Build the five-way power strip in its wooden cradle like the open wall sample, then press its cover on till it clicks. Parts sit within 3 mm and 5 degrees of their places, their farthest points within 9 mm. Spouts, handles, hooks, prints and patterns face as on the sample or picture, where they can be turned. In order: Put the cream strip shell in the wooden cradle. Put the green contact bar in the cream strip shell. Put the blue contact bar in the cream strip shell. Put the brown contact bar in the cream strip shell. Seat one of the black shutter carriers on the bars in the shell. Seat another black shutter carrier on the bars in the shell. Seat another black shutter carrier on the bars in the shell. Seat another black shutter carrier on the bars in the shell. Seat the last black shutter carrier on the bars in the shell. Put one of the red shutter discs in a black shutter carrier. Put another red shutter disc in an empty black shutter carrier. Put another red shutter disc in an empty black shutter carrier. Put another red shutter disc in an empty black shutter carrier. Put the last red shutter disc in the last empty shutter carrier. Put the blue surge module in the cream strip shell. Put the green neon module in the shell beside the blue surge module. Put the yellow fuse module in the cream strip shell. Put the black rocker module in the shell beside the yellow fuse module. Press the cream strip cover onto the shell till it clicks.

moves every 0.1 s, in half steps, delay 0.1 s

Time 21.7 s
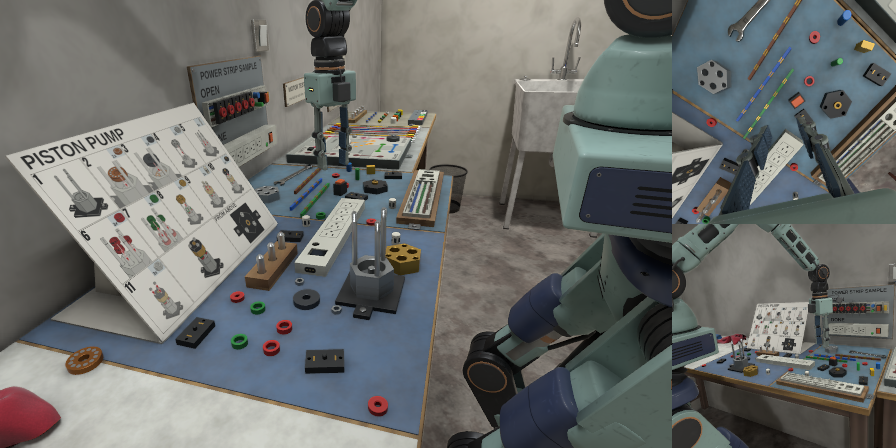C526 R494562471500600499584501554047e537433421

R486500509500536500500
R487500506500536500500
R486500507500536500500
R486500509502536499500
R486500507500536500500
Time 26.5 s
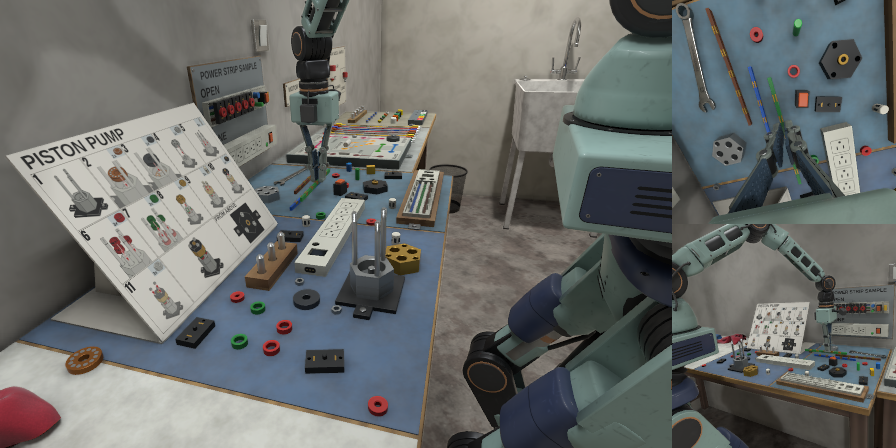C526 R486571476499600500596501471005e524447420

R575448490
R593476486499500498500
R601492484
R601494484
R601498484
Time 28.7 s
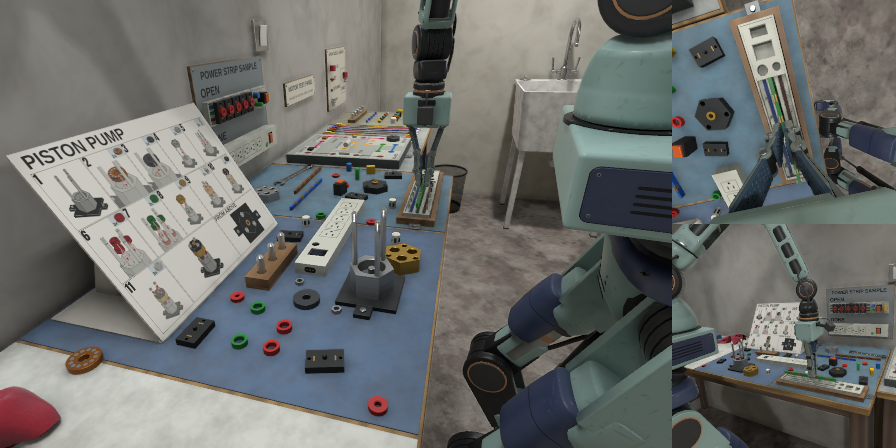C526 R546575467500600500596500471005e553427427

R501510502
R499510498500500500500
R499510498
R500510500
R500510500
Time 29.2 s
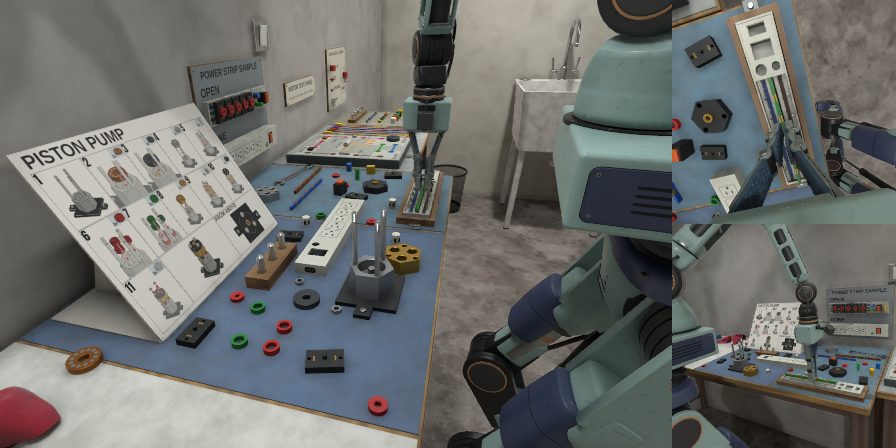C526 R546577467500600501596501471005e552428429

R500508500
R500506500
R500506500
R500506500
hold
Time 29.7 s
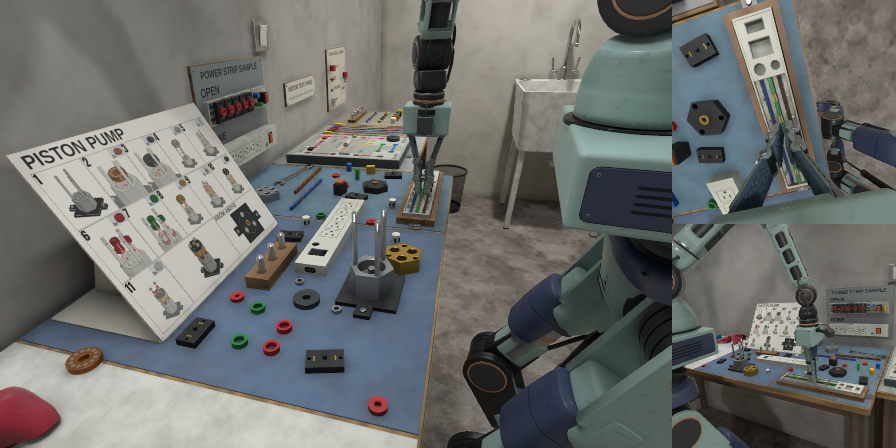C526 R546579467499600501596501471005e552430430

R500502500
hold
hold
R500500500500500500510
R500500500500500500504
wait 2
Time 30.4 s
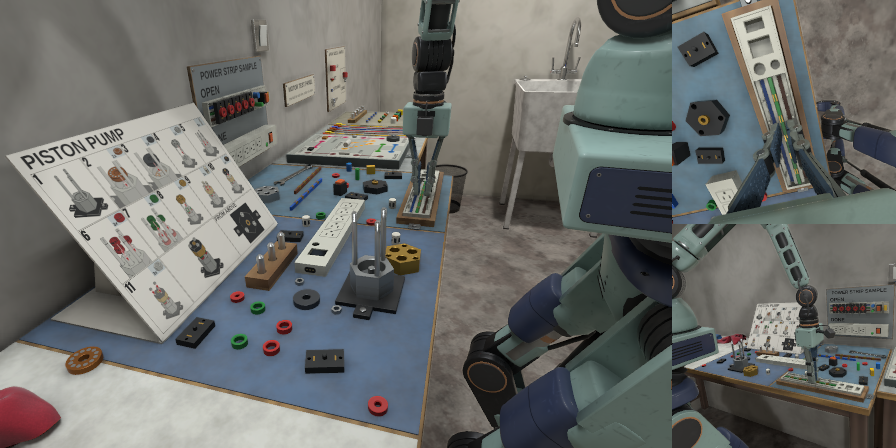C526 R546580467499600500596501471011e552430430

hold
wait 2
R500488500
R498474501500500500536
R494452501
R484434503
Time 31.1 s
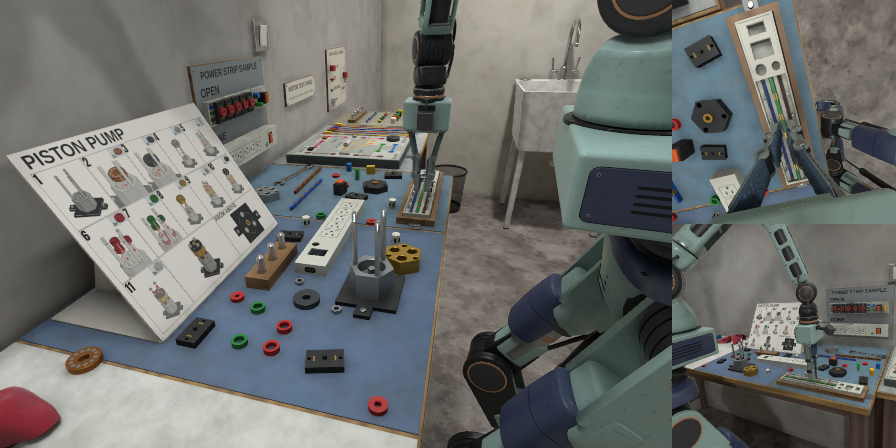C526 R545576467499600500596501471012e552428429

R456436506
R426448512
R406466517
R399482516500502500500
R396490515
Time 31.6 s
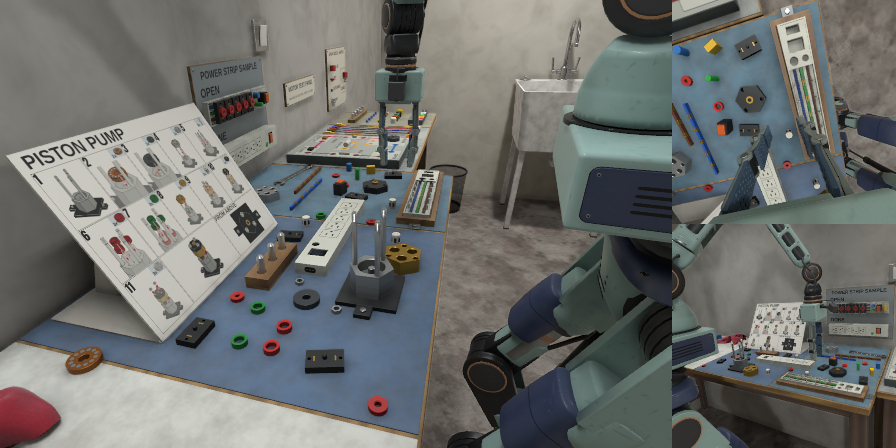C526 R528562470499600500596501470046e547423418

R394494516
R394496516500502500500
R394500516
R395502518
R397506517
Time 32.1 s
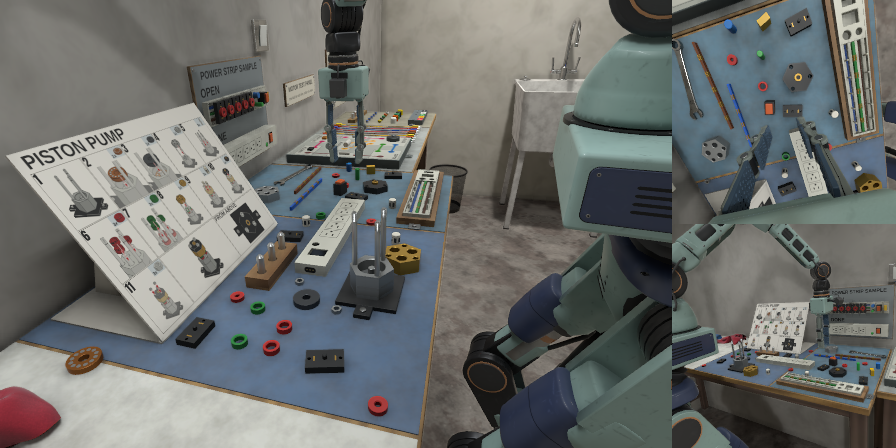C526 R499561474500600500595500469046e533432416

R403512516
R410520512
R437534508499502503500
R467544505
R488538503
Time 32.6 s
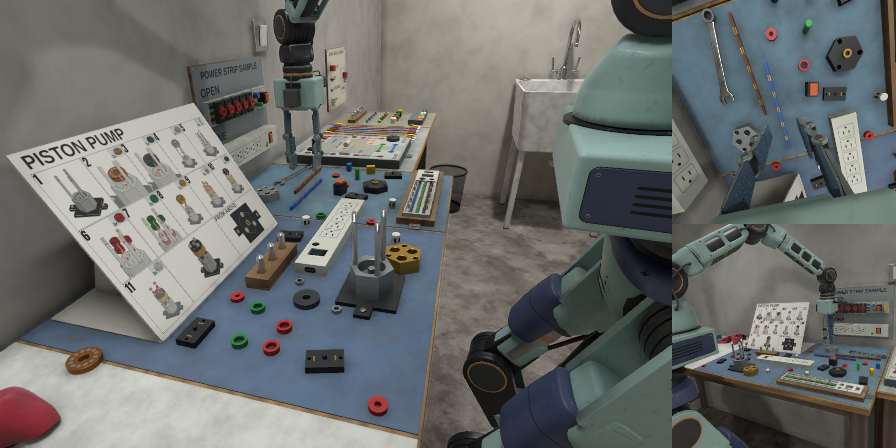C526 R477566476500600499595499468046e522448418

R496522502
R501510502
hold
hold
hold
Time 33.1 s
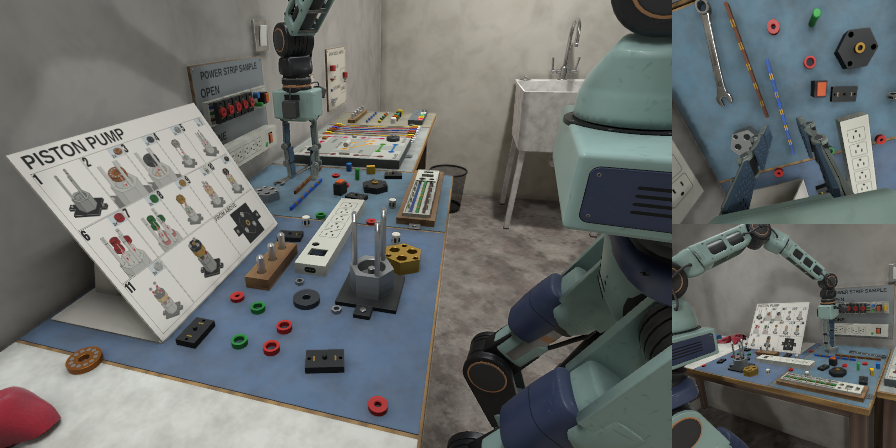C526 R476571477499600499595500468046e521452420

R500500500
hold
hold
R500500500500500500472
hold
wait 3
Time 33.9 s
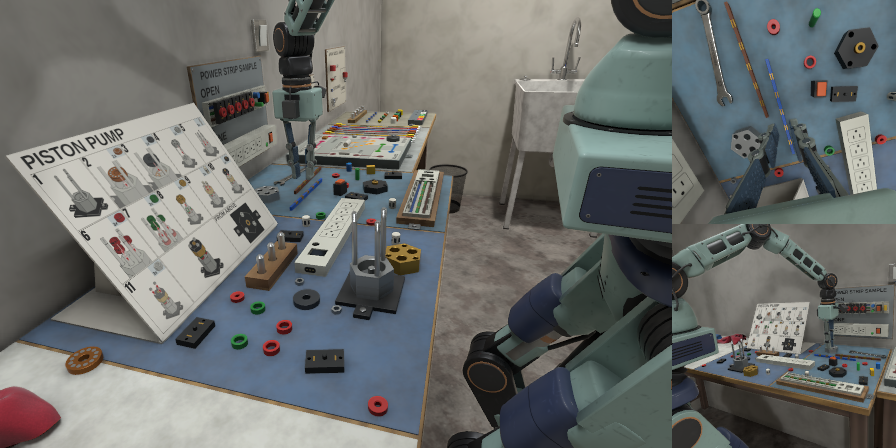C526 R476571477499600499595501468018e521452420

hold
R500504500
R500512500
R500522500
R500532500
R500536500
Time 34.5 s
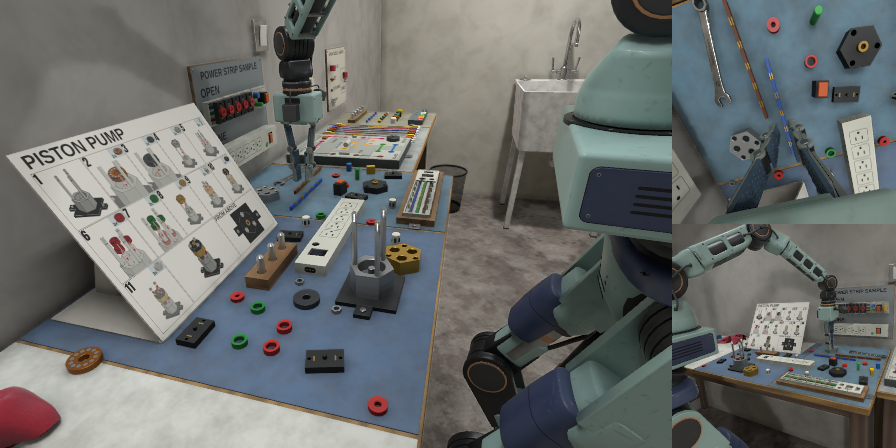C526 R476573477499600499595501468018e521454420

R500536500
R499528498
R499522498
R500510500
R500504500
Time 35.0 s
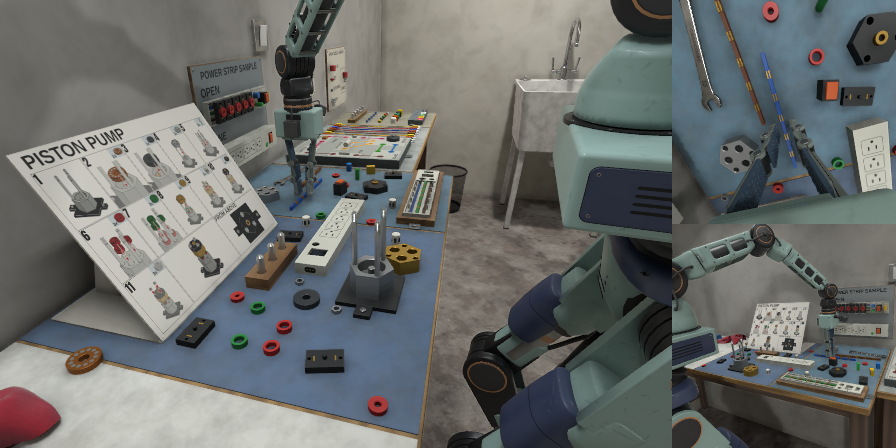C526 R476582477499600499595500468018e519459422

hold
R500500500502500499482
hold
R500500500
hold
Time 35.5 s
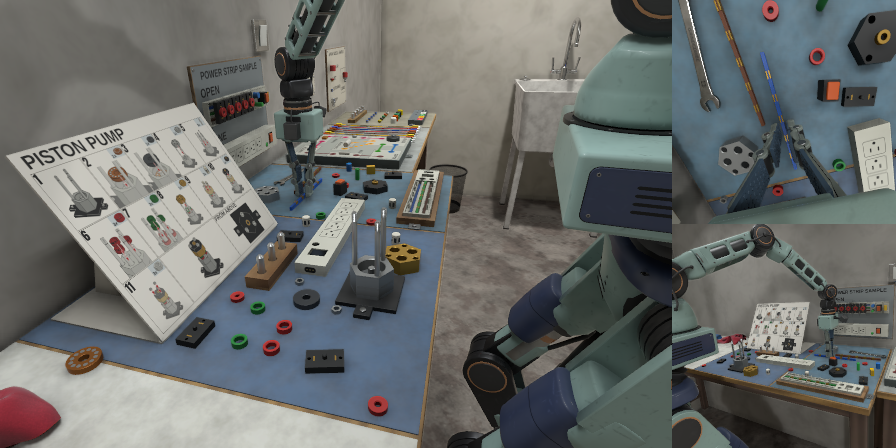C526 R476582477500600500595500468007e519459422

hold
hold
R500490500
R500474500
R504448498
R510428497
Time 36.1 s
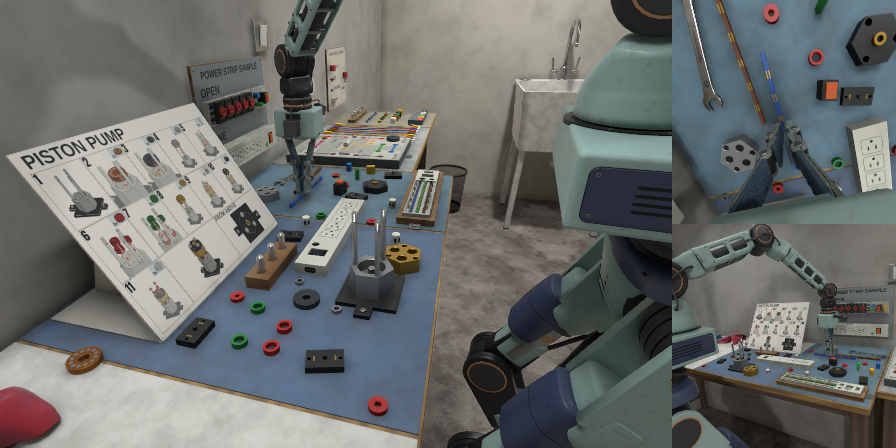C526 R476580477499600500595500468005e519458421

R530420492498500501500
R555426485
R581450479497498499500
R596476473
R602490473497498499500
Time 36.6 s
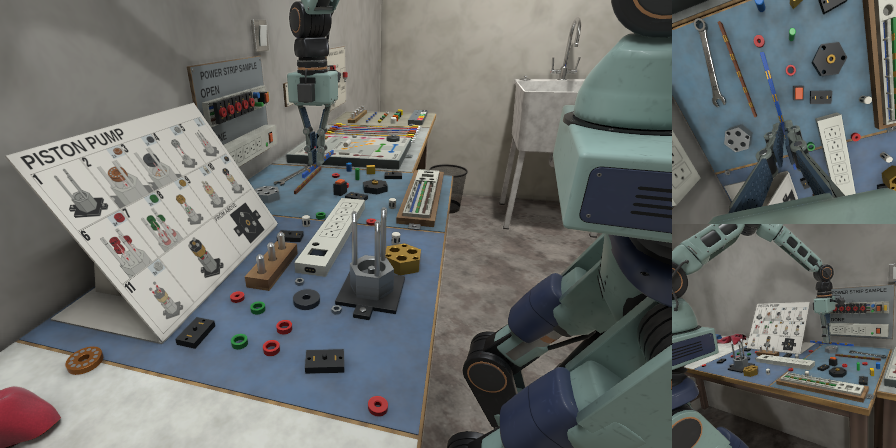C526 R488562474498600500595501469005e528439416

R602494473
R602498473497500499500
R603500470497498499500
R603504470497498499500
R602508473497498499500
